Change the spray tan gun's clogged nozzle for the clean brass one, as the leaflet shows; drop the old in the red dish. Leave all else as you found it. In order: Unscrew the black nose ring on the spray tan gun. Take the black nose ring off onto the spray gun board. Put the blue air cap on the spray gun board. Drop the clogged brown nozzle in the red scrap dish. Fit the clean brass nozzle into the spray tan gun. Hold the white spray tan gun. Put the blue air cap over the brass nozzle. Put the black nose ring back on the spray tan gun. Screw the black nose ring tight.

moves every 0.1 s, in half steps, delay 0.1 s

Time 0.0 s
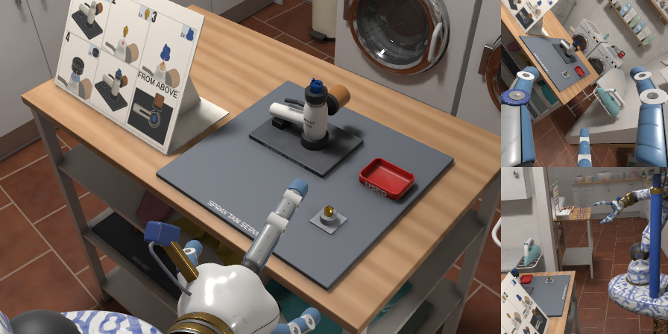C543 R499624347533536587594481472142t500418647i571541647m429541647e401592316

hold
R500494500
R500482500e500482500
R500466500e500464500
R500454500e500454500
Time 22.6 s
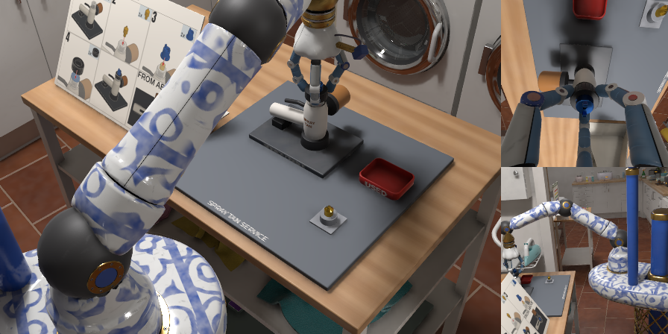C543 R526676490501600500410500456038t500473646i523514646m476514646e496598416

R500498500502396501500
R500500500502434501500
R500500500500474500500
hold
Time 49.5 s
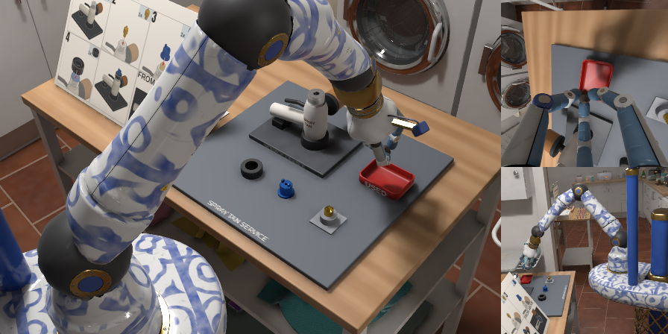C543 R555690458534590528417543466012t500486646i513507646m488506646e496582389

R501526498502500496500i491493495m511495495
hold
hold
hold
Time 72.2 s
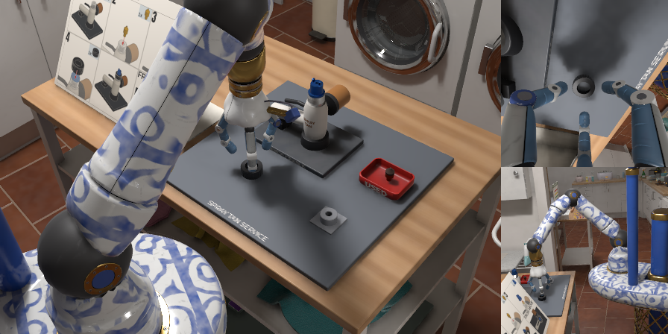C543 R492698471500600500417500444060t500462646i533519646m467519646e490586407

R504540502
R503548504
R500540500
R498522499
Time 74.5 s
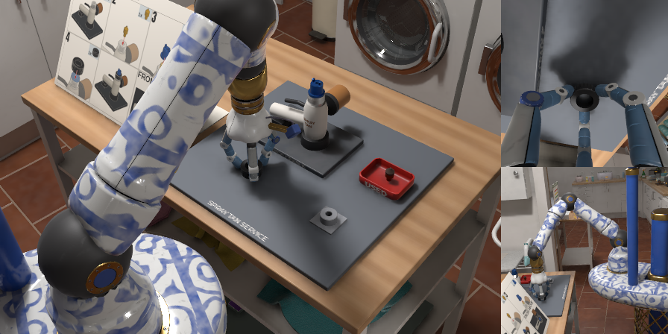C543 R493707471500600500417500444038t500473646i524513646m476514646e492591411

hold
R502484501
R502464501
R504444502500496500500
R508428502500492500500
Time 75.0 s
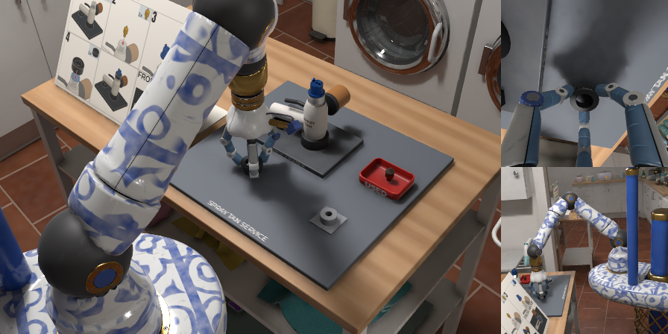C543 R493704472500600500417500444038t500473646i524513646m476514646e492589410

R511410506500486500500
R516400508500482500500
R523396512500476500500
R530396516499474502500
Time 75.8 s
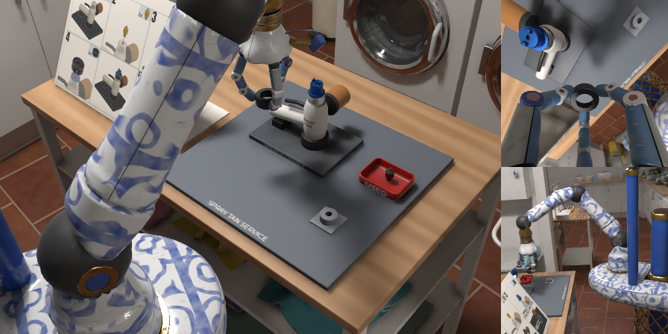C543 R505664478500600500438500421038t500473646i523513646m476513646e491584402

R584490547500480500500
R577502543500484500500
R561514534501490498500
R544520523501494498500
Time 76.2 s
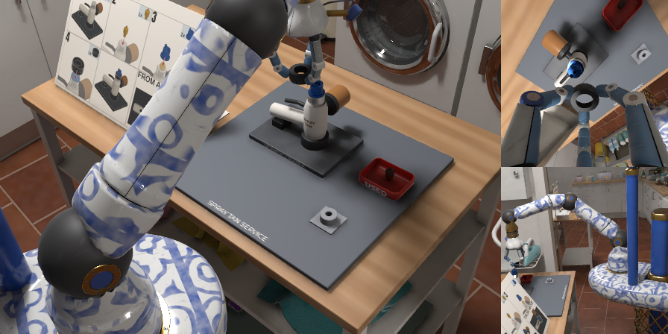C543 R520662487499600500449499414038t500473646i523514646m476513646e496593409

R524514510
R507506504
hold
R500500500
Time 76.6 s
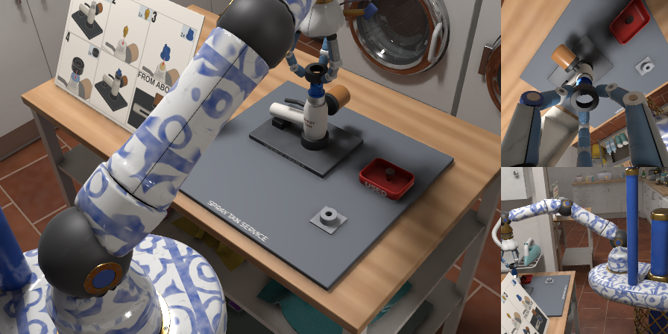C543 R526664490500600500451500413038t500473646i523514646m476513646e498598413

hold
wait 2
R502502501
R503506499
R503516499
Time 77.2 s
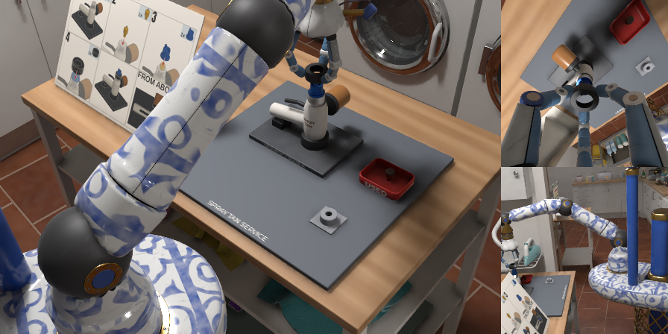C543 R526665490500600500451500413038t500473646i523514646m476513646e498599413

R500524500
R500528500
R500528500
R500526500
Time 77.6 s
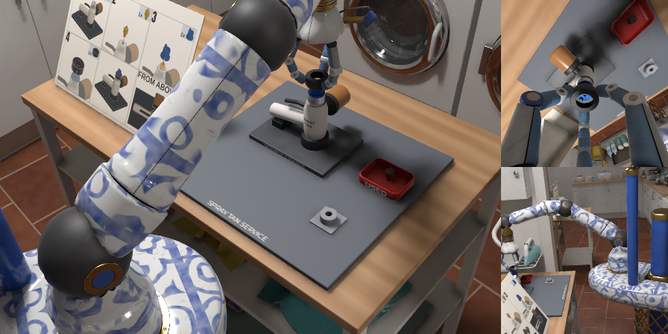C543 R526670490500600500451500413038t500473646i523514646m476513646e499600413

R500526500
R498522499
R498516499
R500508500
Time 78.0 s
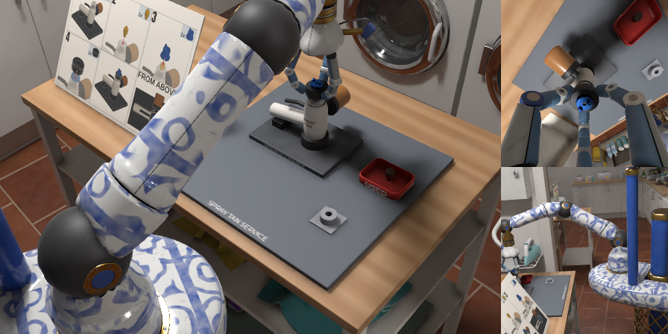C543 R526674490500600500451500413038t500473646i523514646m476513646e500601413

hold
Ri488493495m513494495
hold
R500502500500506500500
R500502500500544500500
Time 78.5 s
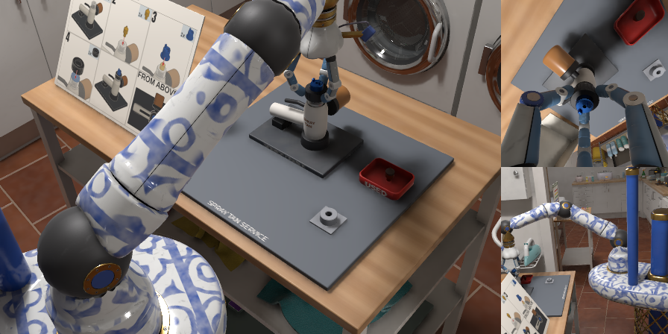C543 R526675490500600500451500413038t500474646i523514646m475514646e500601413

R500502500500586500500
R500500500500608500500
R500500500500614500500
R500502500500614500500
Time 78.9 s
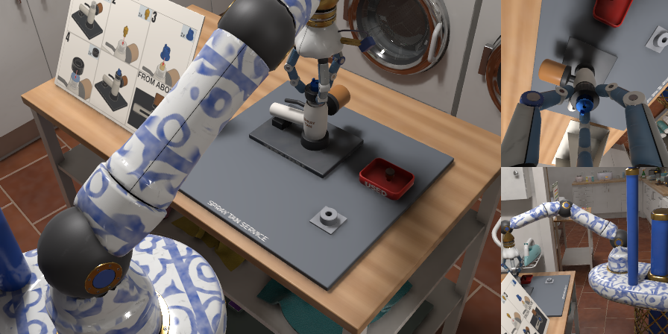C543 R526675490500600500410500456038t500474646i524513646m476514646e497599415

R500500500498612499500
R500500500498612499500
R500502500500612500500i486494495m512492495
R500500500500612500500
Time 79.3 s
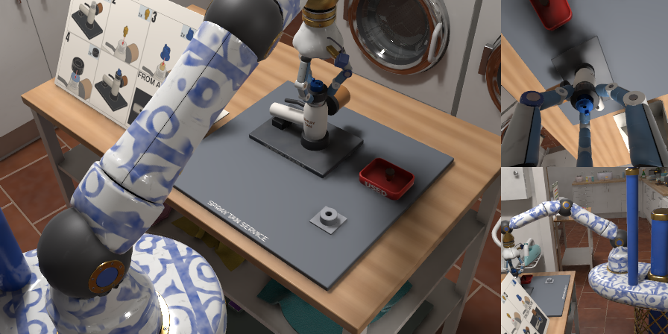C543 R526675490500600500403500525038t500474646i524513646m477514646e494597417

R500500500500612500500
R501502503500612500500
R502500501501612498500
R500500500498612499500
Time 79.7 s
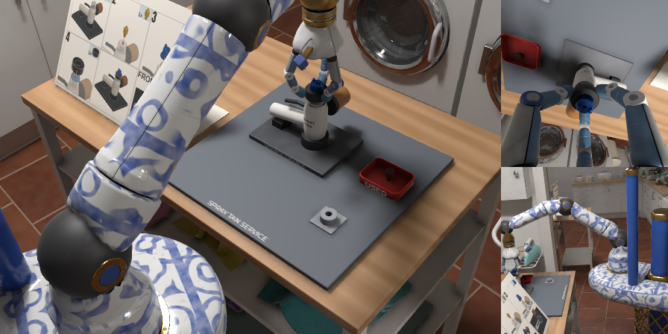C543 R526675490500600500451500587038t500474646i524513646m476514646e490596418

R500502500500612500500
R502502501500612500500
R500500500500612500500i485495495m511493496
R502500501498612499500
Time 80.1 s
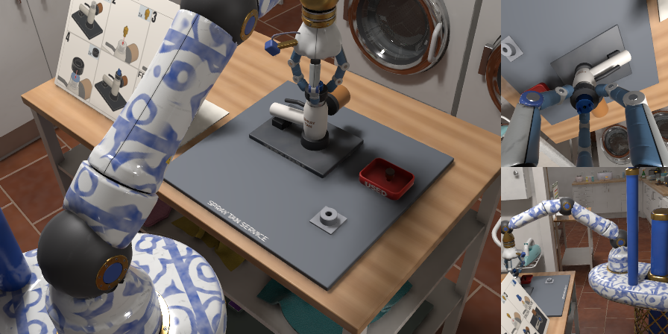C543 R526675490500600500529500596038t500473646i524513646m476514646e487594421

R502500501498614499500
R500502500501614498500
R500502500501612498500
R500500500500612500500
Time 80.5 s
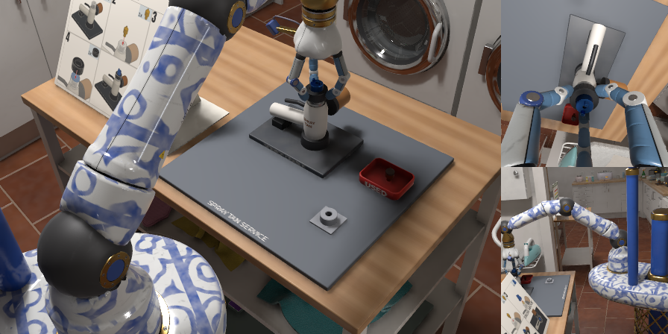C543 R526675490500600500590500545038t500473646i523513646m476513646e483594423

R500500500500612500500
R501500498500612500500
R501500498498612499500
R500502500498612499500
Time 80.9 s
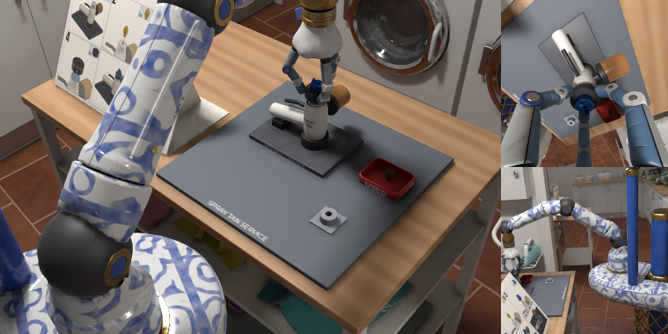C543 R526675490500600500590500457038t500473646i523514646m476513646e478594426

R500502500501612498500
R500500500501612498500
R500500500500612500500
R498500499500612500500
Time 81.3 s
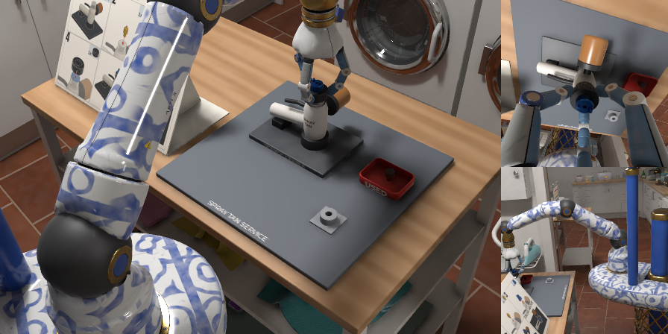C543 R526675490500600500541500409038t500473646i523514646m475513646e476594428

R498500499500612500500
R498500499498606499500
R498502499498598499500
R498500499500570500500e483510516
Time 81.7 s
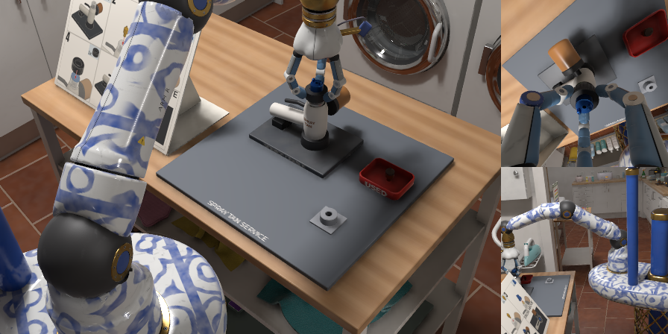C543 R526675490500600500464500407038t500473646i523514646m476513646e472596431

R498500499500534500500
Ri487494495m513494495
hold
Rm512494495
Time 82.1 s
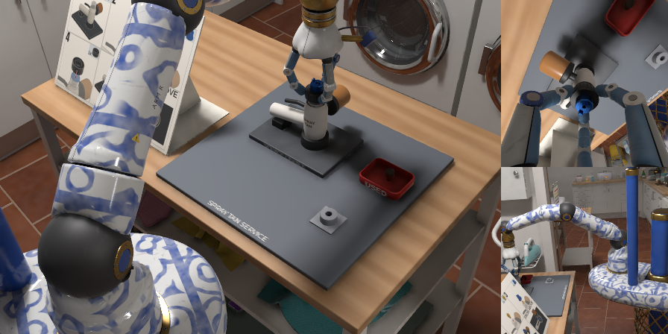C543 R526675490500600500436500423038t500473646i523514646m476513646e470597433

Rt500504499i494497498m506497498
Rt500499500i499500500m499500500
Ri501501500
Rt500499500i501501500m498501500
Rt500498500i501501500m498501500
R500500500t500497500i502502500m497502500
Rt500496500i503502500
Rt500498500
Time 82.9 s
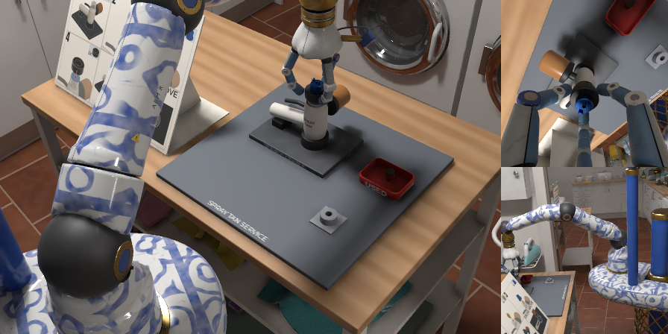C543 R525675490500600500436500423047t500468646i527515647m472515646e470597433

Rt500499500m499501500
Rt500499500i502501500m499501500
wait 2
R500500500500472500500m500501500
R500500500500428500500
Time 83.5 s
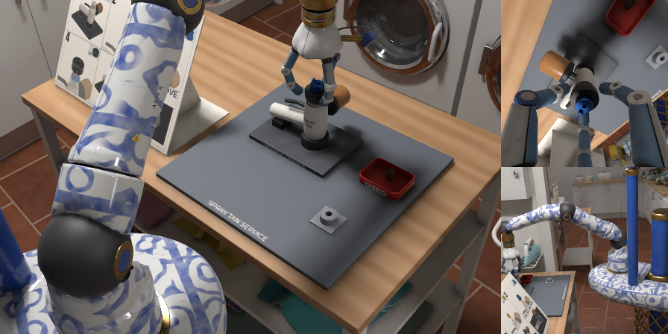C543 R526675490500600500442500419051t500467646i530517647m471516646e470597432

R500498500500398500500
R500498500501388503500
R500500500501388503500
R500500500500388500500
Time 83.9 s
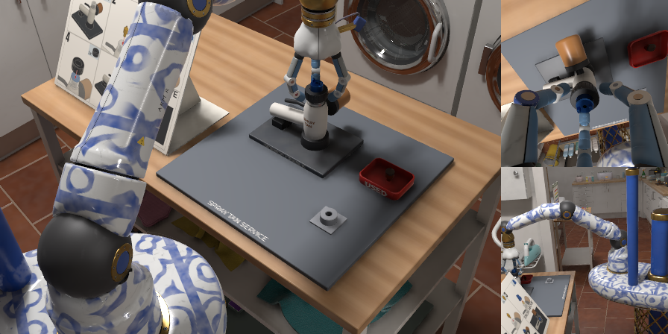C543 R525675490500600500504500400052t500467646i530517647m471517646e472596431

R500498500500388500500
R500498500502388501500
R500500500501388503500
R500500500500388500500
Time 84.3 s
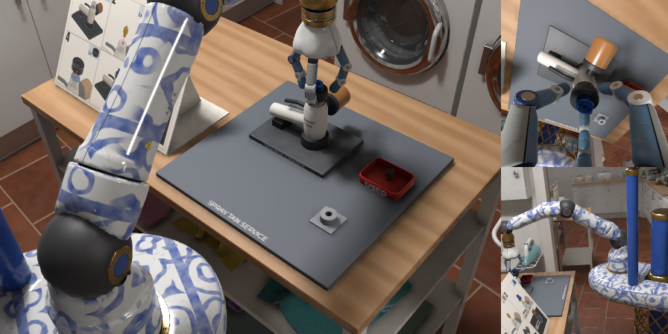C543 R526675490500600500575500434052t500467646i530517647m471517646e476595428

R500500500500388500500
R500500500500388500500
R500498500499388502500
R500498500499388502500
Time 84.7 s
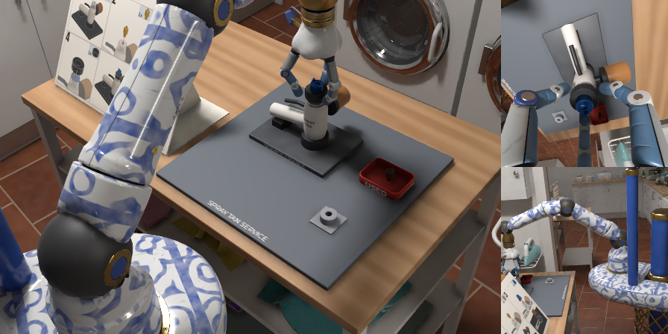C543 R526675490501600500600499509052t500467646i530517647m471517646e479594425

R500500500501388503500
R500500500502388501500
R501500498500388500500
R501498498500388500500
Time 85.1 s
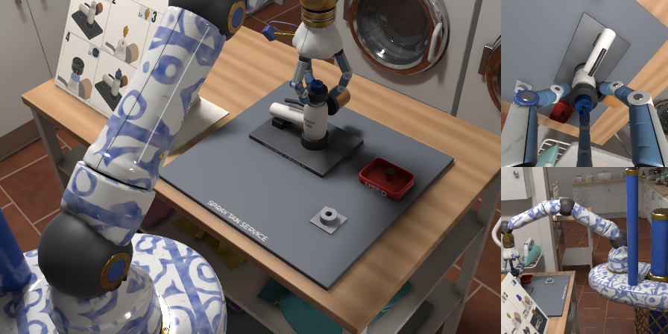C543 R526675490500600500555500584052t500467646i530517647m471517646e484594422

R498500499499388502500
R498500499499388502500
R500500500500388500500
R500500500500388500500
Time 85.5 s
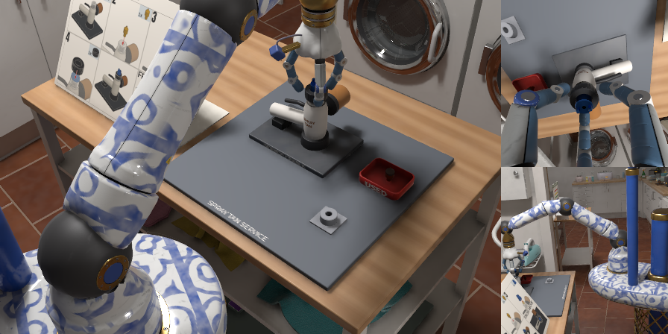C543 R525675490500600500487500599052t500467646i530517647m471517646e487595421

R500500500500388500500
R500500500500388500500
R500498500500388500500
R500498500499388502500
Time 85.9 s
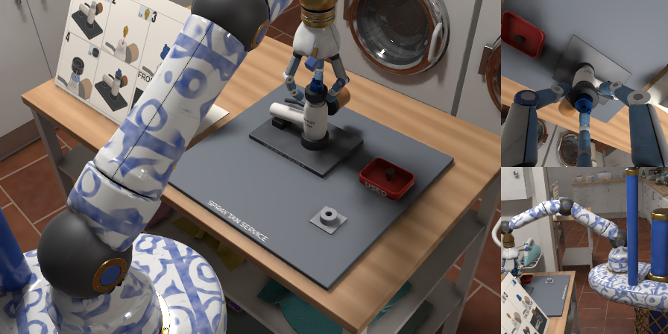C543 R526675490500600500419500559052t500467646i530517647m471517646e490596418

R500500500499388502500
R500500500500388500500
R501498498500388500500
R500498500500388500500i499500500
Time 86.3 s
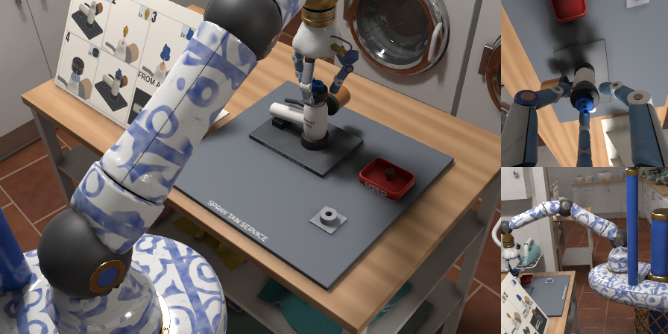C543 R526675490500600500402500482052t500467646i530517647m471517646e494598417

R500500500502388501500t500504500i495497500m504498500
R500500500502388501500
R501500498500416500500t500504500i495497500
R500500500500460500500t500504500i495497499m503498500
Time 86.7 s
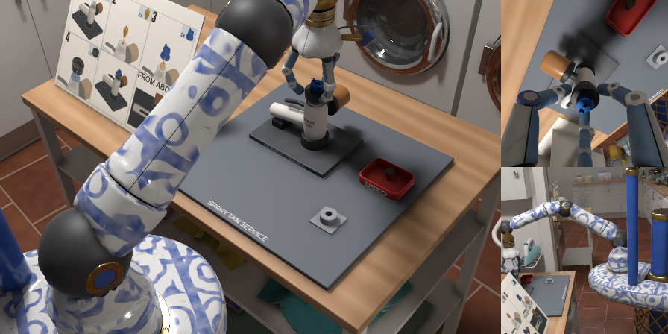C543 R526675490500600500447500415044t500470646i525515647m474515646e498600415

Rt500504500i495497499m503498500
Rt500504500i500499499m503498500
R500500500500528500500t500502499i496497498
R500500500500572500500t500506498i491494497m508496497
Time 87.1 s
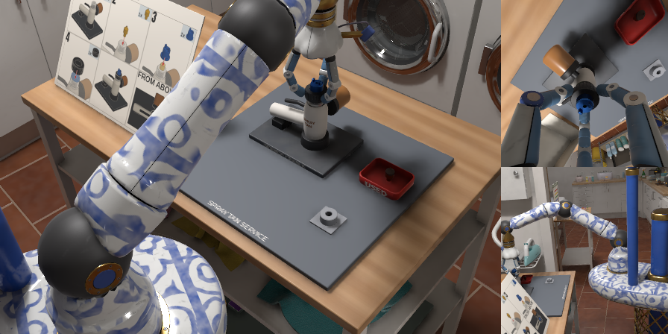C543 R526675490500600500450500414041t500472647i525515647m475515647e498600414

R500500500500602500500t500507497i488494496m509494496
R500500500500612500500t500508497i487494495m510493495
R500500500500612500500t500509497i486494495m510492496
R500498500500612500500t500510496i485493494m511491495
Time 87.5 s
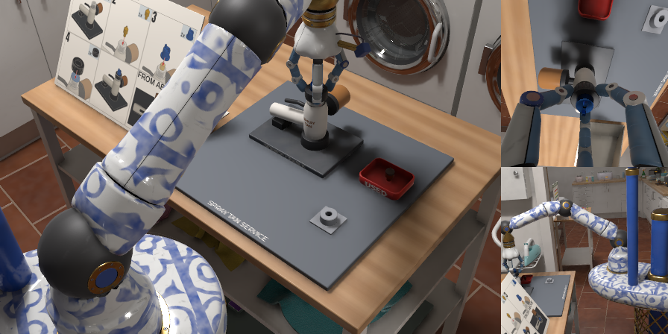C543 R526675490500600500405500467039t500473646i524514646m477515646e496598416

R498498499498612499500
R499498502498612499500
R499498502500614500500
R500498500500612500500
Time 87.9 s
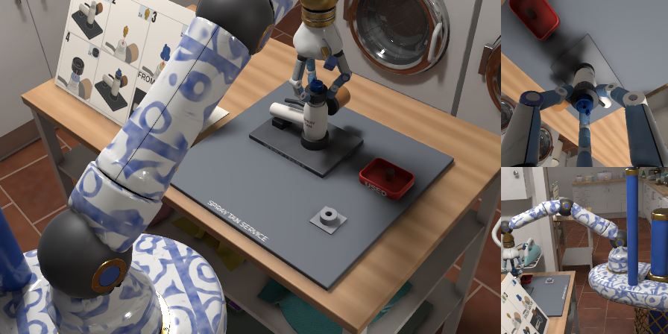C543 R526675490500600500411500546039t500473646i524513646m477514646e492596418

R500498500500612500500
R500498500500612500500
R500498500501612498500
R500498500498612499500
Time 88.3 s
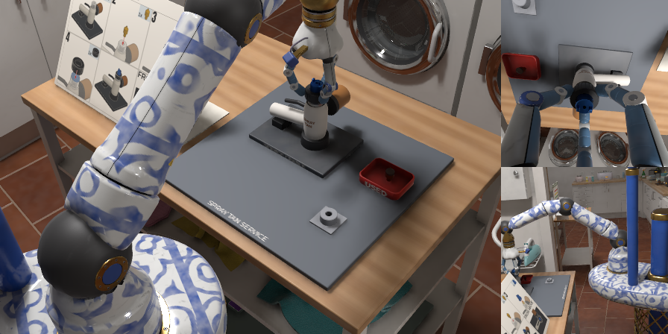C543 R526675490500600500471500596038t500472646i524513646m477513646e488595420

R500498500500614500500
R500500500500614500500
R500498500501612498500
R500498500498612499500
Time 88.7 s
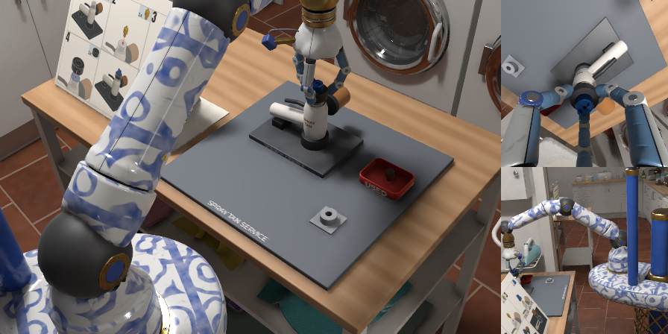C543 R526676490500600500550500587038t500472646i523513646m476513646e485594422

R500498500500612500500
R500498500500612500500
R500498500501612498500
R500498500499612497500
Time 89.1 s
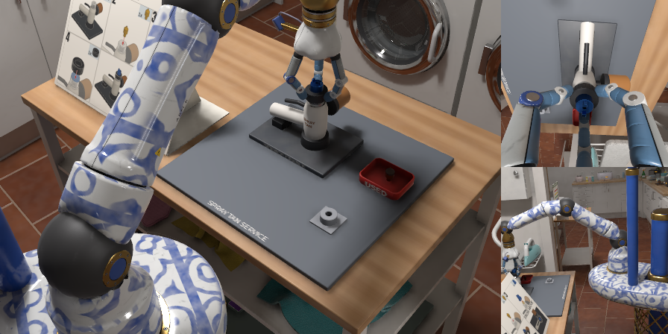C543 R526676490500600500597500524038t500472646i523513646m476513646e481594425

R498498499500612500500
R498498499500612500500
R500498500500612500500
R500498500498612499500
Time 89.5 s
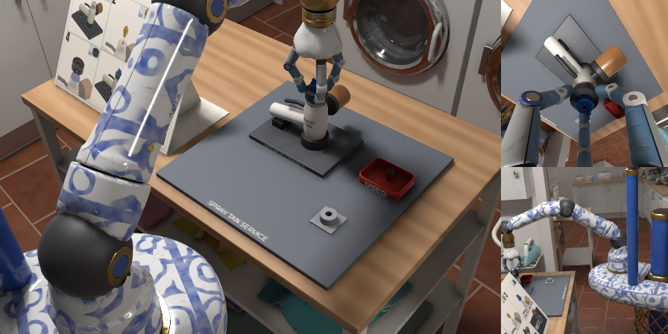C543 R526676490500600500579500439038t500473646i523513646m476513646e477595428

R498498499498612499500
R498498499499614497500
R498498499501614498500
R498498499500612500500
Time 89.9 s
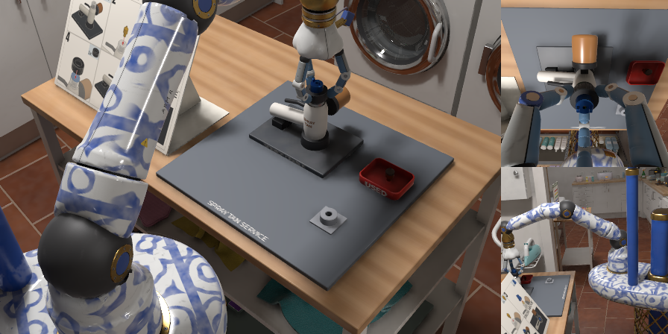C543 R526676490500600500519500402038t500473646i523514646m476514646e474595430

R500498500500612500500
R500498500498612499500
R498498499498584499500
R500498500500540500500
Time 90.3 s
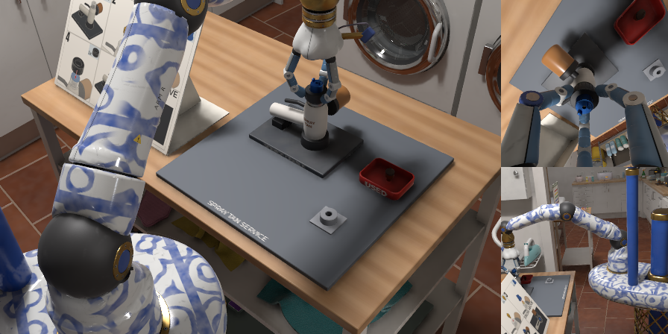C543 R526676490500600500444500417038t500473646i523513646m476514646e471597432

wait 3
Rt500510497i487494496m512493495
Rt500505499i494497498m506496498
Rt500499500i500499500m500500501
Ri501500500m499500500
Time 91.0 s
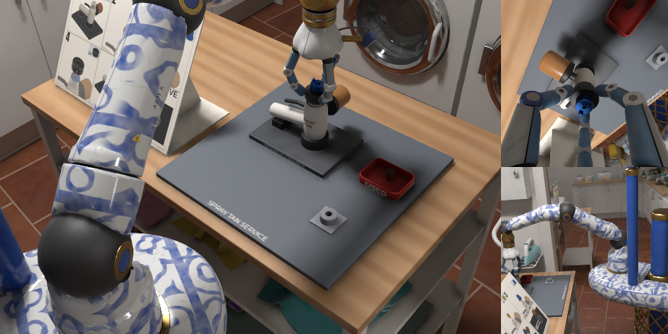C543 R526675490500600500437500422041t500472646i524514647m475514647e470597433

Rt500498500i501501500m498501500
Rt500498499i501501499m498501499
Rt500497499i502502499m497501499
Rt500498500i503501500m497501500
Rt500498500i503502500m498501500
Rt500498501
Ri502501500m499501500
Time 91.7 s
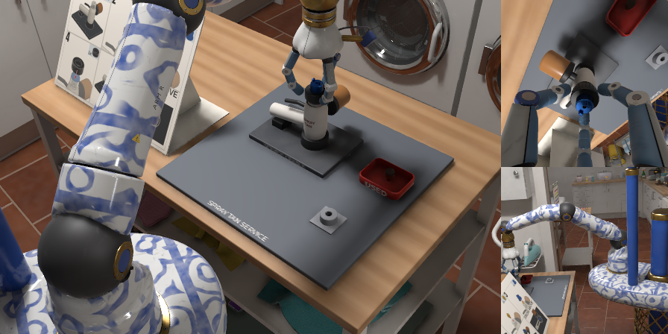C543 R526675490500600500437500422049t500468646i528516646m472516646e470597433

R498500499500472500500
R498500499500430500500t500499500
R500498500500400500500
R500500500500388500500
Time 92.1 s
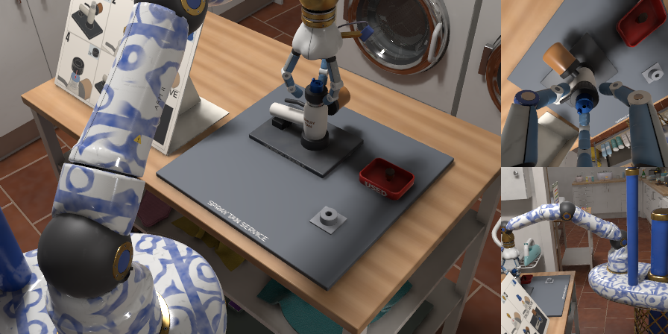C543 R525675490500600500464500407051t500466646i529517646m471517646e471596432

R500500500500388500500
R500500500502388501500
R500498500502388501500
R501498498499388502500
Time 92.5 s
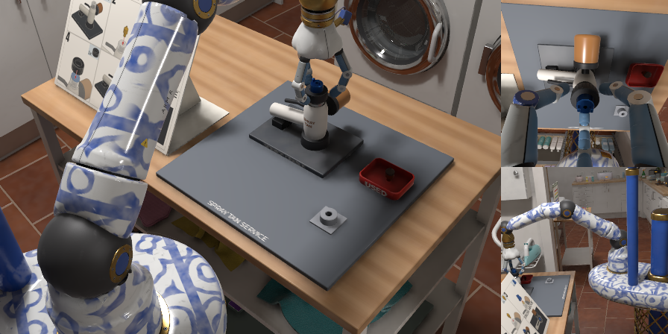C543 R525675490500600500543500410052t500466646i529517646m471517646e474595429

R500500500499388502500
R500500500500388500500
R500500500502388501500
R500498500502388501500
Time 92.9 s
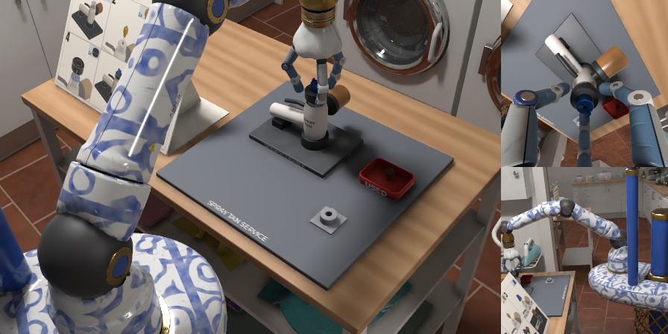C543 R526675490501600500595499469052t500466646i529517646m471517646e478594427

R500500500499388502500
R500500500499388502500
R500500500500388500500
R500498500502388501500
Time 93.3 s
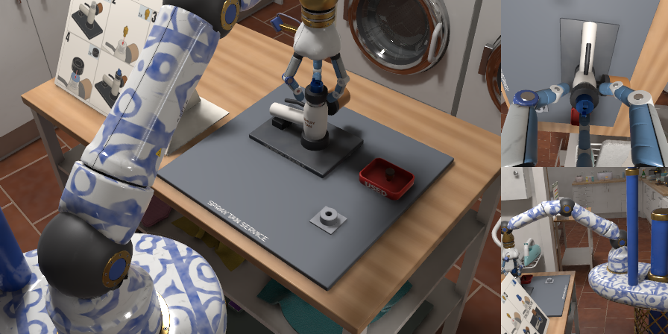C543 R525676490500600500588500547052t500466646i529517646m471517646e481594424

R500498500499388502500
R501500498499388502500
R500502500500388500500
R500500500500388500500
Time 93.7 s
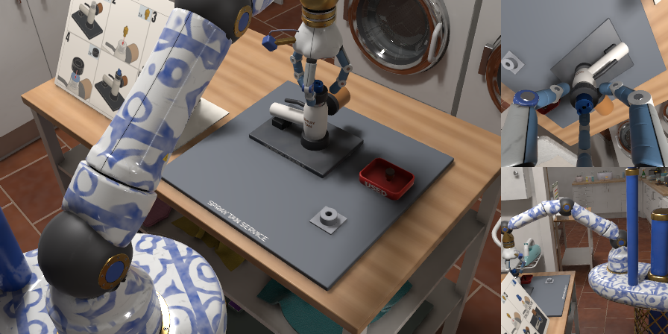C543 R526676490500600500527500596052t500466646i529517646m471517646e485595422

R500500500500388500500
R500500500499388502500
R500500500499388502500
R500500500500388500500
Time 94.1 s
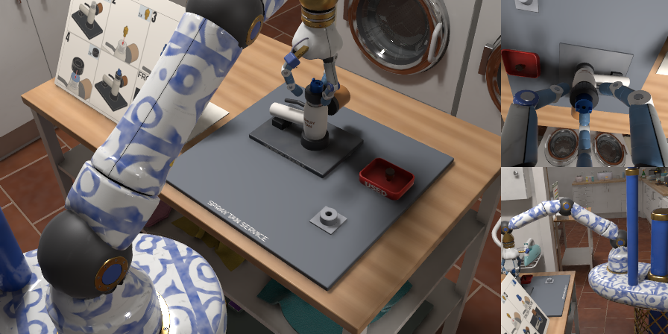C543 R526676490500600499449501586052t500466646i529517646m471517646e489595420

R500498500502388501500
R501498498502388501500
R501500498500388500500
R498500499500388500500
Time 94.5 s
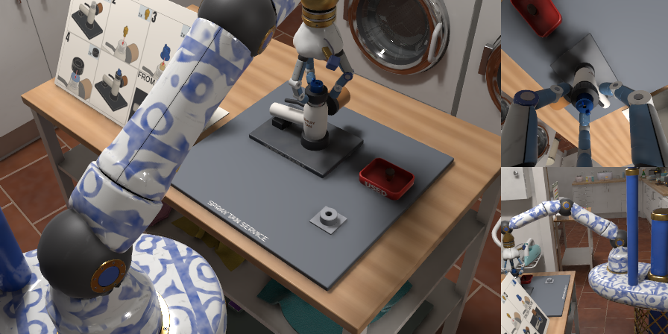C543 R526676490500600500403500523052t500466646i529517646m471517646e492597417

R500500500500388500500
R500500500500388500500
R500500500500388500500t500504500i496498500m504498500
R500500500500388500500
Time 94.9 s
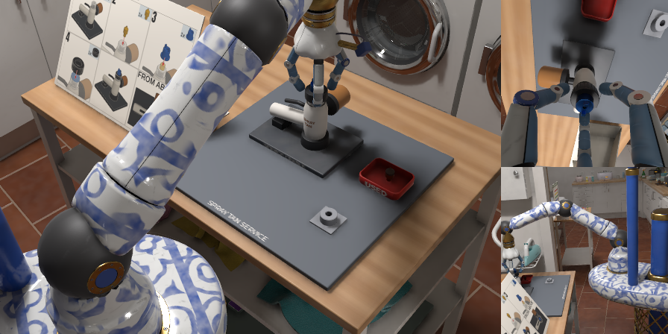C543 R526676490500600500416500445052t500466646i529517646m471517646e496599416

R500500500500416500500t500504500
R500500500500460500500t500504500i496498500m503498500
Rt500504500i496498500m503498500
Rt500504500i501500500m504498500
